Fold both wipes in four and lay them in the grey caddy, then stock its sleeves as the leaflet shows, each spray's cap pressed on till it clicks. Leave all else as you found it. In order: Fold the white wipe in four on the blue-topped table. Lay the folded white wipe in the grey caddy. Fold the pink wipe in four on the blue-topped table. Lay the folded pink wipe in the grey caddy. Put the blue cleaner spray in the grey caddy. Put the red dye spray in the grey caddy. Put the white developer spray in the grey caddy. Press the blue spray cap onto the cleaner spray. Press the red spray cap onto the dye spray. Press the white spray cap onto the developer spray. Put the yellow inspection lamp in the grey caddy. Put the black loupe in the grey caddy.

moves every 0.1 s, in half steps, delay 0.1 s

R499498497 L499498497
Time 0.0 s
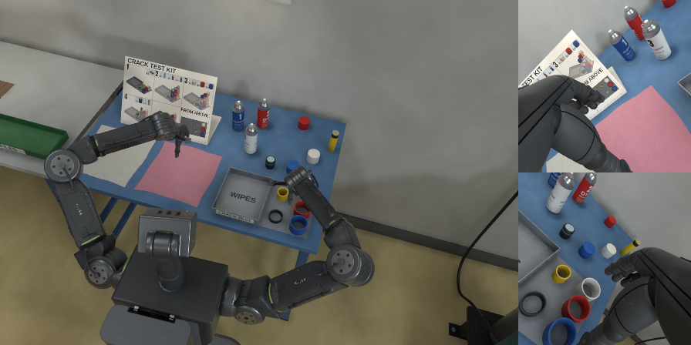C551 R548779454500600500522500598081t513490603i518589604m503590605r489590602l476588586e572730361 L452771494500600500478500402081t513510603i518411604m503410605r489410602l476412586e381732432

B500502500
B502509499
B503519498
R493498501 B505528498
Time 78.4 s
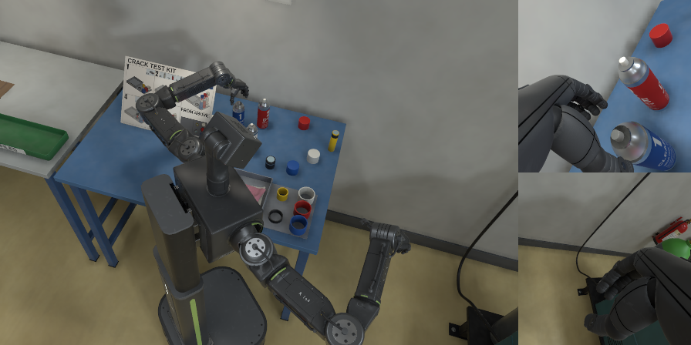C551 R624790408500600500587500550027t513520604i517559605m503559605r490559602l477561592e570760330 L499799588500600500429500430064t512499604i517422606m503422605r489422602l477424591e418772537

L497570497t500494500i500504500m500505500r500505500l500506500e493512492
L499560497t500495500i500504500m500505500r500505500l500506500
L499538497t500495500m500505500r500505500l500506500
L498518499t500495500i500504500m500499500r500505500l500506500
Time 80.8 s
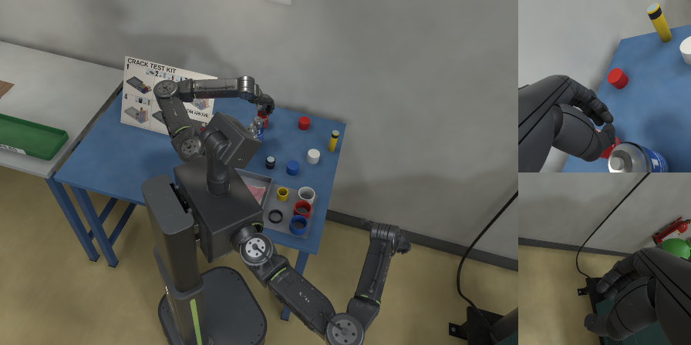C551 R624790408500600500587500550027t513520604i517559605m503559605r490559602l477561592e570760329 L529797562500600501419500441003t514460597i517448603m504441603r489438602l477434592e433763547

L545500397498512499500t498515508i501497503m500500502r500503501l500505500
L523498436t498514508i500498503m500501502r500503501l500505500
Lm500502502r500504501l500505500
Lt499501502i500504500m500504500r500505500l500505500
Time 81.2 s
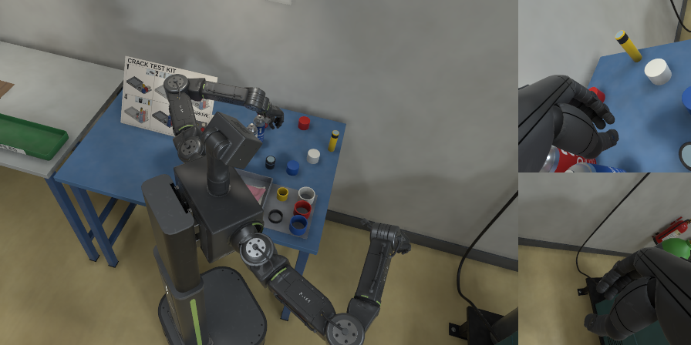C551 R624790408500600500587500550027t513520604i517559605m503559605r490559602l477561592e570760329 L536797547500600500416500446010t513468603i517447605m504445605r489442602l477442592e442758550

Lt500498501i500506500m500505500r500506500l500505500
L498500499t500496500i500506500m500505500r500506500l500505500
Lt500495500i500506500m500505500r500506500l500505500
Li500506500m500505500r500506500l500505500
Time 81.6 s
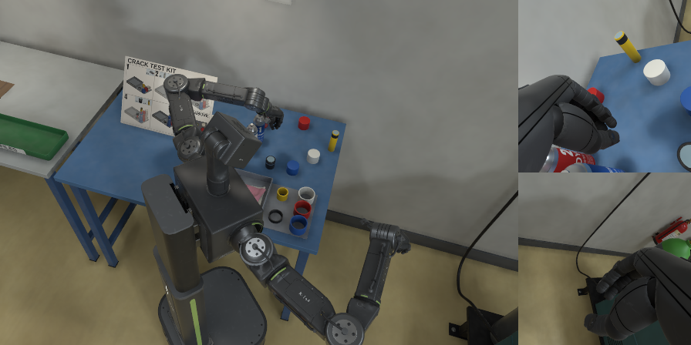C551 R624790408500600500587500550027t513520604i517559605m503559605r490559602l477561592e570760329 L536797547500600500416500446002t513467605i517453606m504451605r489449602l477449592e442758550

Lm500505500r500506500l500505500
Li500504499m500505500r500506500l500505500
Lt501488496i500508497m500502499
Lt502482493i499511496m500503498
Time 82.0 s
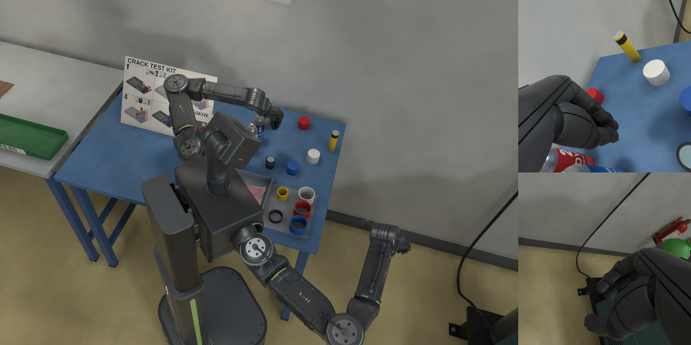C551 R624790408500600500587500550027t513520604i517559605m503559605r490559602l477561592e570760329 L536797547500600500416500446000t512465605i518457606m504457606r489456603l476455592e442758550

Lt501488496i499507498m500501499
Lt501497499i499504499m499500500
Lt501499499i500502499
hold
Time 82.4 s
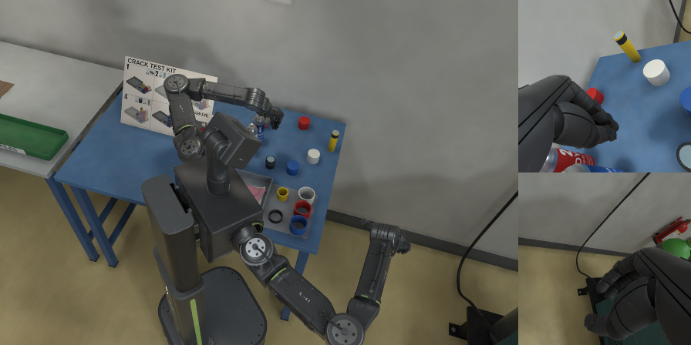C551 R624790408500600500587500550027t513520604i517559605m503559605r490559602l477561592e570760329 L536797547500600500416500446000t511463605i518457606m503456605r489458602l477456592e442758550

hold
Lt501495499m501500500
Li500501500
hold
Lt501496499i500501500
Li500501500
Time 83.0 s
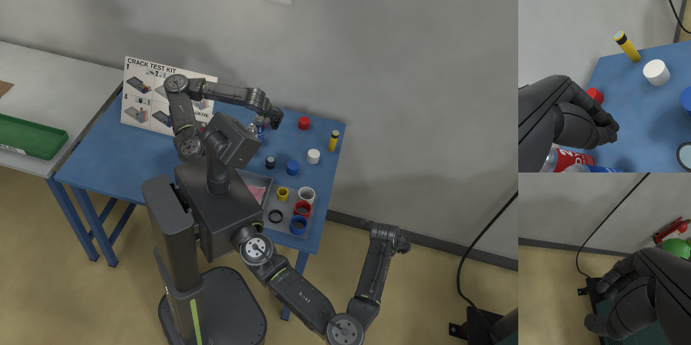C551 R624790408500600500587500550027t513520604i517559605m503559605r490559602l477561592e570760329 L536797547500600500416500446000t511464605i518457606m504456605r489458602l477456592e442758550

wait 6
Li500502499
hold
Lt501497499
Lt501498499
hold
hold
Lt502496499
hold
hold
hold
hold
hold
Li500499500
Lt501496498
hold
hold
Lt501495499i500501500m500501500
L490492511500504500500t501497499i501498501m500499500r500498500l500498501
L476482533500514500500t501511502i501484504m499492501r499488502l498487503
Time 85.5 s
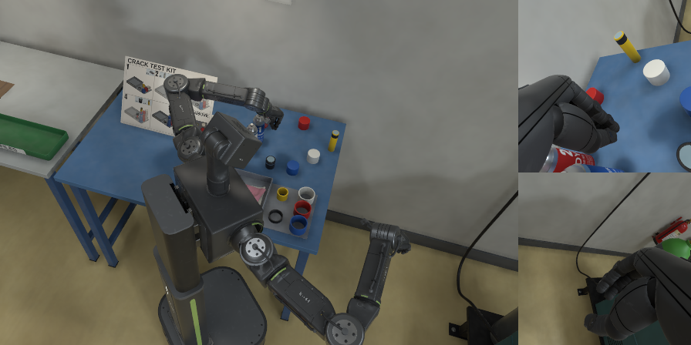C551 R624790408500600500587500550027t513520604i517559605m503559605r490559602l477561592e570760329 L536797547500600500416500446000t511465604i518459605m504456605r489458602l477456592e442758550

L457478559500526500500t501529501i500470502m499475501r499473501l498476501
L438488586500538500500t501534500i500469500m500473500r500472500l501470497
L429498597500540500500i499477497r501481499l502479496
L432506594501538498500i499486497m500487499r501490499l501489497
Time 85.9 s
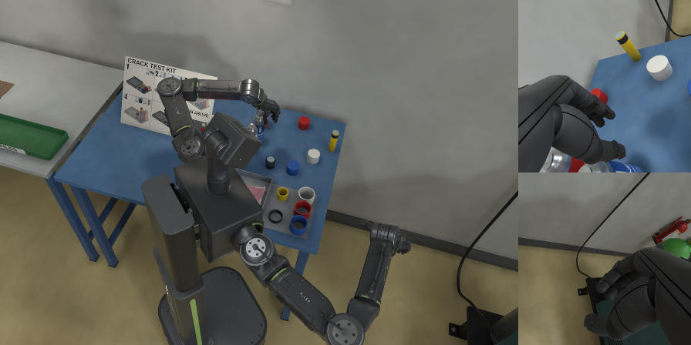C551 R624790408500600500587500550027t513520604i517559605m503559605r490559602l477561592e570760329 L531795555500600500410500457041t512488606i519435609m503435607r489434604l475432593e435762548

L449504571503530499500r500493499l501496498
L471502539t500501500i499498499r500495499
hold
hold
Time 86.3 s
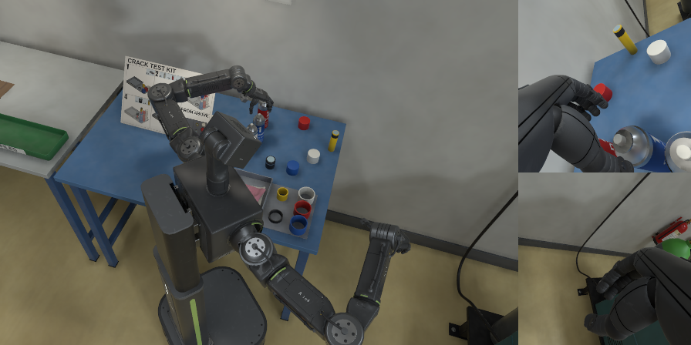C551 R624790408500600500587500550027t513520604i517559605m503559605r490559602l477561592e570760329 L521796569500600500403500475065t512500604i518422606m503422606r489422603l477422591e428765544

L498498499500500500500
hold
hold
hold
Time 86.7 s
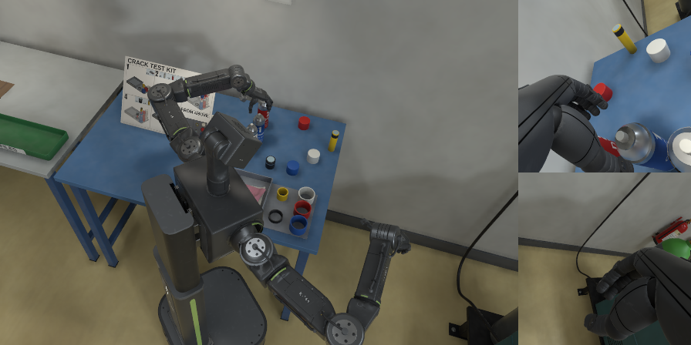C551 R624790408500600500587500550027t513520604i517559605m503559605r490559602l477561592e570760329 L521796569500600500403500475065t512500605i517422606m503422606r489421602l478423591e428765544

L499522497
L499546497t500498500i500501500m500502500r500502500l499503501
L499568497t500496500i500503500m500505500r500505500l499505501
L498572499l499505500
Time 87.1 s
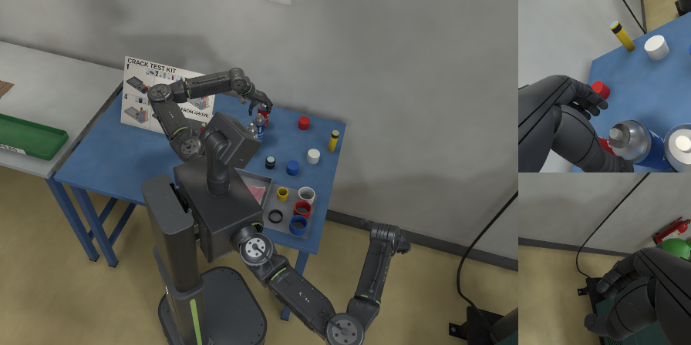C551 R624790408500600500587500550027t513520604i517559605m503559605r490559602l477561592e570760329 L521800569500600500403500476063t512499605i517423606m503423606r489422602l477426592e428766544

L498570499t500496500i500503500m500505500r500505500
L496560498t500496500i500503500m500505500r500505500l500500499
L497540497t500496500i500503500m500505500r500505500l500503499
Lt500496500i500503500m500505500r500505500l500505500
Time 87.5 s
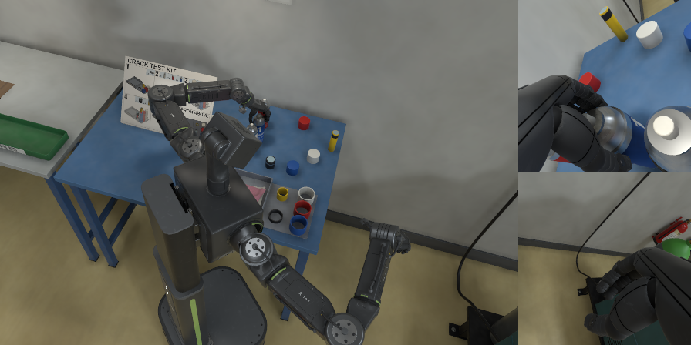C551 R624790408500600500587500550027t513520604i517559605m503559605r490559602l477561592e570760329 L521812569500600500403500476053t512494605i517427606m503430606r489429602l477430592e427766544

L499504497t500496500i500503500m500500499r500505500
L498500499t500501500i500503500r500505500l500505500
Li500503500r500505500l500505500
Lt501500500i500499500r500502500l500501500
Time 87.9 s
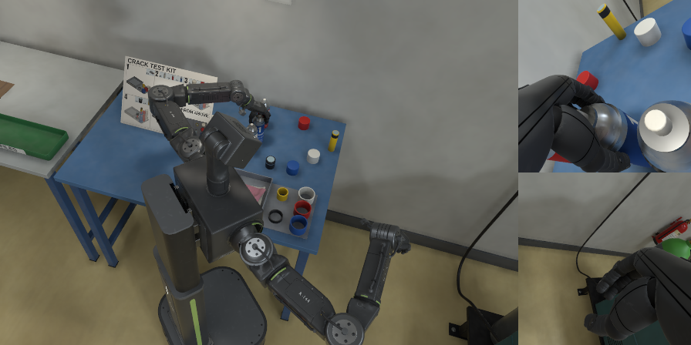C551 R624790408500600500587500550027t513520604i517559605m503559605r490559602l477561592e570760329 L521814569500600500403500475050t512493605i517430606m503430605r489435602l477437592e427766544

Lt501488499i500505499m500503500r500499500l500496500
Lt501476497i500511499m501506500
Lt502469493i500515498m501508499
L498492499i500516498m500509499
L498464499t502471492i499519497m500512498r500503500l500502500
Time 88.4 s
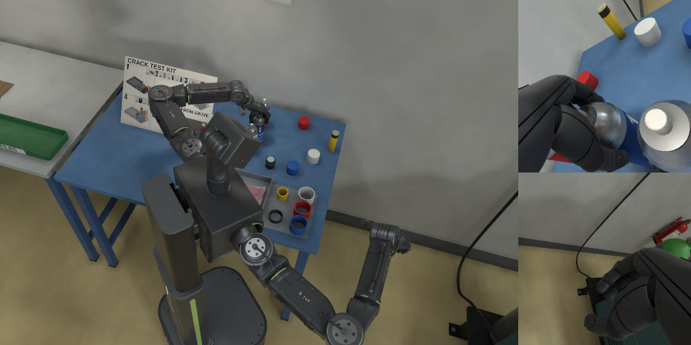C551 R624790408500600500587500550027t513520604i517559605m503559605r490559602l477561592e570760329 L521814569500600500403500475045t513488605i518430605m503430605r489435602l477434592e427766544

L499428497
L499392497r500502500
L499372497
L499364497
